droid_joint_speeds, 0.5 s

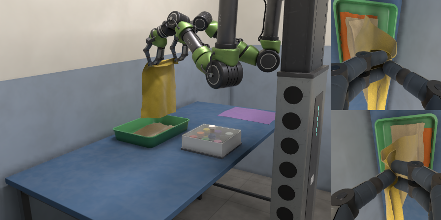R joints -24 -4 132 -23 -67 -160, 520 -95 393, 43 0 -90, -90 0 -43, 0, tips 0 3 142, 12 15 145, -12 15 145. L joints -24 -4 132 -24 -67 -159, 521 100 391, 42 -1 -91, 91 0 42, 0, tips 0 5 141, 12 -7 145, -12 -8 144. Torso joints 795. Base. Camera -413 1242 555, 58 -77 -26, -80 -59 -3

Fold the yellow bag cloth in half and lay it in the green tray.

[-0.02, 0.01, -0.01, -0.02, -0.01, 0.01, 1.00, 0.000, 0.000, 0.000, 0.000, 0.000, 0.000, 0.000, 0.000, 0.000, 0.02, 0.00, 0.00, 0.02, 0.00, -0.02, 1.00, 0.000, 0.000, 0.000, 0.000, 0.000, 0.000, 0.000, 0.000, 0.000, 0.000, 0.002, 0.016, 0.000]
